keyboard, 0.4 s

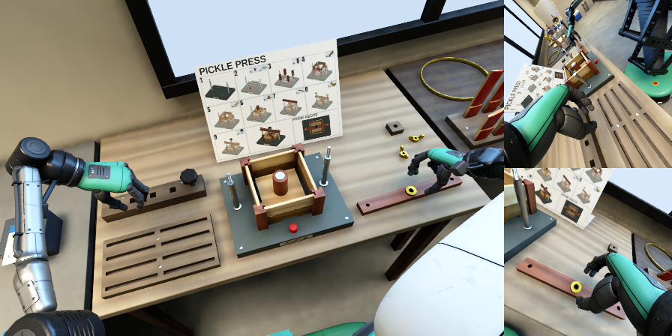R 380 732 458, -24 97 -8, -28 1 96, 50, tips 15 15 125, 23 79 126, 6 80 125, -10 41 66, -22 39 59. L -336 599 349, 0 100 0, -98 0 -22, 19, tips 15 -30 125, 24 -64 125, 7 -64 125, -9 -40 66, -22 -39 59. Base. Camera 796, -8 81 58, 100 10 0

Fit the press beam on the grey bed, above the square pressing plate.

R> d1 f20 x1 L> x1
